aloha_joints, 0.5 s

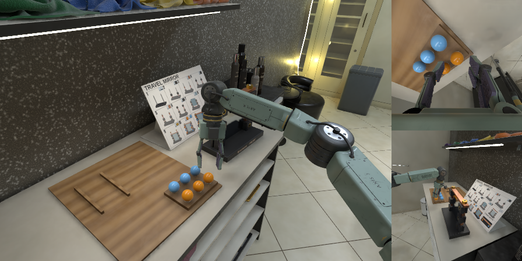R joints 51 102 -87 54 -67 105 57, 803 -200 97, -12 24 -96, -76 -64 -6, 54. Torso joints 618. Base. Camera 445 393 625, 50 -71 -50, -81 -58 1
[0.888, 1.777, -1.522, 0.948, -1.174, 1.825, 0.994, 0.45, 0.618, 0.000, 0.000, 0.000]

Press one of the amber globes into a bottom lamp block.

[0.918, 1.758, -1.526, 1.018, -1.183, 1.782, 1.030, 0.45, 0.618, 0.000, 0.000, 0.000]
